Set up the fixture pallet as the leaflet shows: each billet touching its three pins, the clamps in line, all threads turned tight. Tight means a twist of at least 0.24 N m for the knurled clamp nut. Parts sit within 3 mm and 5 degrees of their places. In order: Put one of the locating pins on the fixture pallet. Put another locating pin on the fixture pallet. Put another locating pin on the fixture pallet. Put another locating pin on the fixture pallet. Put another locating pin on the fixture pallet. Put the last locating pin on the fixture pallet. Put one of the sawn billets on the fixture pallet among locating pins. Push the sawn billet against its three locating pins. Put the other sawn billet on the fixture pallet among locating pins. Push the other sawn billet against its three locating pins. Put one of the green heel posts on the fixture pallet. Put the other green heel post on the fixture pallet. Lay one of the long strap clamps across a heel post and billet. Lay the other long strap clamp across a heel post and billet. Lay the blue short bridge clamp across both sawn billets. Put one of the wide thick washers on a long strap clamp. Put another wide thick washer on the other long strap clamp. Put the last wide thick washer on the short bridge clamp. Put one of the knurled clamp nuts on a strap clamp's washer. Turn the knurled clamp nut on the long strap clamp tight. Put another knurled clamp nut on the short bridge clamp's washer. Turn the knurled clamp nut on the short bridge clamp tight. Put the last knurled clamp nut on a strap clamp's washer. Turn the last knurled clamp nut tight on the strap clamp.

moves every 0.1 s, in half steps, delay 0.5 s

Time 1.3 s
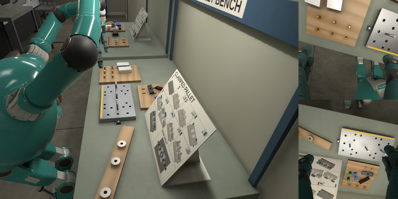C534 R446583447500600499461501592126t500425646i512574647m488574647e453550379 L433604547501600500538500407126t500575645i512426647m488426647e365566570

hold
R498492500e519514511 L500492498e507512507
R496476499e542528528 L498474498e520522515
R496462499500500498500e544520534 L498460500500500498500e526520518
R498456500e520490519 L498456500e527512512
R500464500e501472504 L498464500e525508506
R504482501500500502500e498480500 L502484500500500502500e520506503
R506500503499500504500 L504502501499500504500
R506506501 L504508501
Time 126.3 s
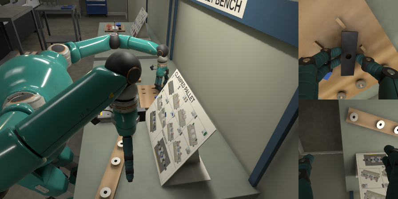C534 R486601337500600500484500599126t500425646i512574647m488574647e431571296 L526654511508600499562496579026t500522646i512480647m488479647e452593537

hold
hold
L500488500t500487495m500509497
L500470500
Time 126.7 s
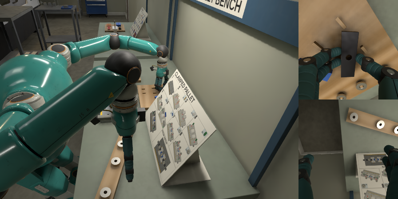C534 R486601337500600500484500599126t500425646i512574647m488574647e431571296 L526655510508600499562496579024t500522646i512481647m488480646e452593537

L494436499500508500500
L482412498500518502500
L450412499500526502500
L419428498500530504500
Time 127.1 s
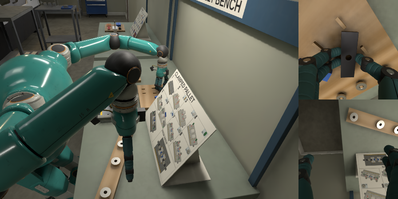C534 R486601337500600500484500599126t500425646i512574647m488574647e431571296 L526655511507600499562496579023t500521645i512481647m488480646e452593537

L395452498500532504500
L383476495500534504500
L377492496500534504500
L377496496500532504500e418480548
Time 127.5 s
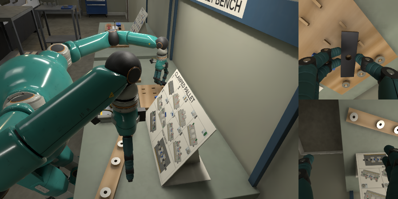C534 R486601337500600500484500599126t500425646i512574647m488574647e431571296 L523641510507600499568496573023t500521645i512481647m488480646e450588538

L377498496500532504500e415482540
L377500494500532504500e413480535
L377504494501532506500
L383502495500530504500
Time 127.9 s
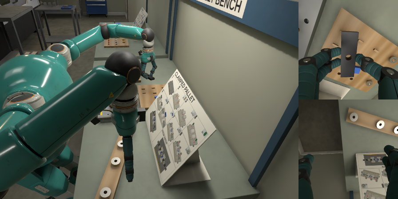C534 R486601337500600500484500599126t500425646i512574647m488574647e431571296 L500633510505600499584497554023t500521645i512481647m488480646e437582549

L401512495500526504500
L427516497500522504500
L460512498
hold
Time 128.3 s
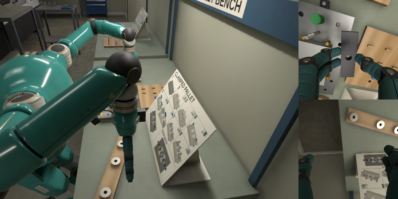C534 R486601337500600500484500599126t500425646i512574647m488574647e432571296 L473633509503600500594497533023t500521645i512481647m488480646e419578558

L500500500
hold
L500500500
L500502496500500498500
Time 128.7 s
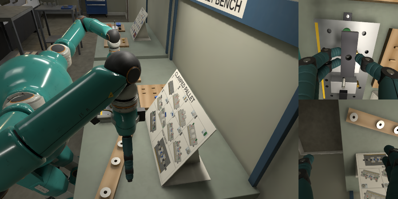C534 R485601337500600500484500599126t500425646i512574647m488574647e431571296 L455636508501600501599499516023t500521645i512481647m488480646e403576562

L501506494502500496500
L502510496
L500510498502500498500
L500510500
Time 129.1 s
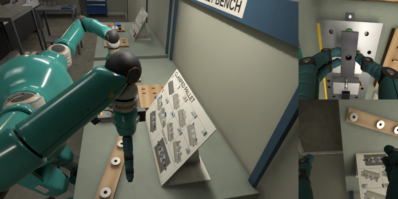C534 R486601337500600500484500599126t500425646i512574647m488574647e431571296 L454636508500600500599500515023t500521645i512481647m488480646e402576562

L500510500
L500510500
L500510500
L500510500
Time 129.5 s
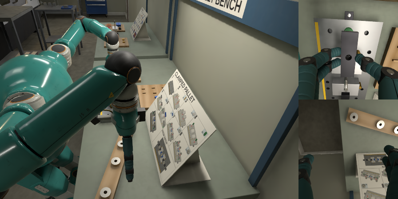C534 R486601337500600500484500599126t500425646i512574647m488574647e431571296 L454638508502600501599498515023t500521645i512481647m488480646e403576562

L500510500
L500510500
L500510500
L500510500
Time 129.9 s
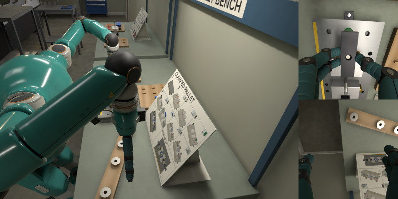C534 R486601337500600500484500599126t500425646i512574647m488574647e432571296 L454640508503600501599497515023t500521645i512481647m488480646e403577562

L500510500
L500510500
L500510500
L500510500
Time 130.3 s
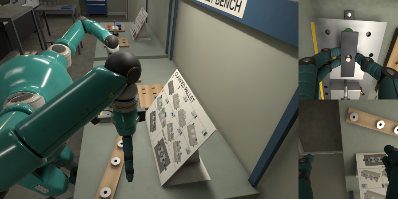C534 R486601337500600500484500599126t500425646i512574647m488574647e432571296 L454643508503600501599497515023t500521645i512481647m488480646e403577562

L500510500
L500506500
L500502500
hold
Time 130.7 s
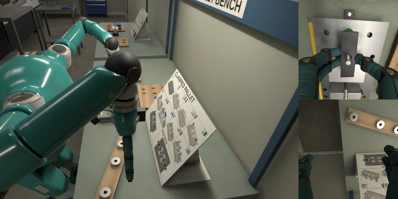C534 R486601337500600500484500599126t500425646i512574647m488574647e432571296 L454645508503600501599497515023t500521645i512480647m488480646e404578562

hold
L500502500t500492497i500507498m500507498
Lt500498500i500502500m500502500
Lt500501500i500499500m500499500
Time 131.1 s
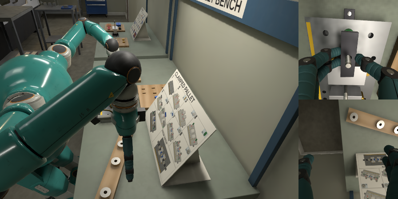C534 R486601337500600500484500599126t500425646i512574647m488574647e431571296 L454647508503600501599497515023t500520645i512480647m488480646e404579562

Lt500503500i500498500m500498500
Lt500503500i500497500m500497500
Lt500505500i500494500m500495500
Lt500510500i500489499m500490499
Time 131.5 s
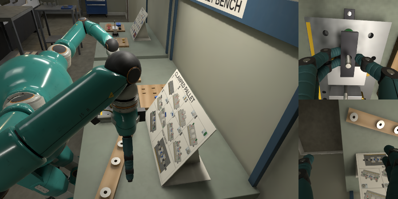C534 R486601337500600500484500599126t500425646i512574647m488574647e431571296 L454647508503600501599497515024t500520645i512480647m488480647e404579562

Lt500509500
Li500494500m500494500
Lt500503500
L500494500
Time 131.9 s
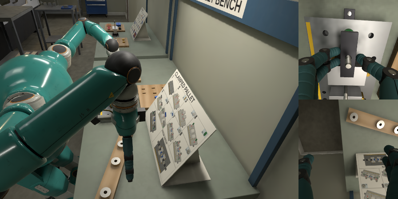C534 R486601337500600500484500599126t500425646i512574647m488574647e432571296 L454647508503600501599497515030t500524645i512477647m488477647e404579562

L500478500
L510460497500506500500
L537446490500524500500
L569448483500540502500e565498486
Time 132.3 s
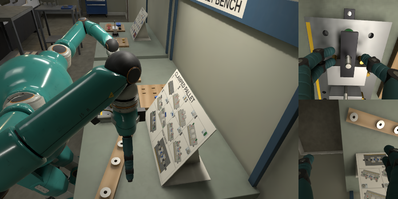C534 R486601337500600500484500599126t500425646i512574647m488574647e432571296 L454647508503600501599497515048t500533645i512467647m488468646e404579562

L594466477500550502500e594506473
L610484471500552502500e603516468
L614498471500554500500e601520460
L614498471500554500500
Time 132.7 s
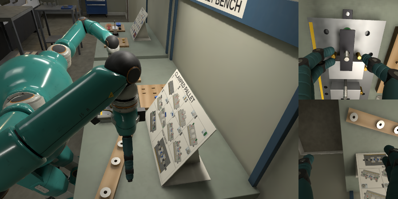C534 R485601337500600500484500599126t500425646i512574647m488574647e432571296 L456641507503600501599497512050t500534645i512467647m488467647e404578562

L614502471500554500500
L614502471500552500500
L614506471500552500500
L610514471500554498500
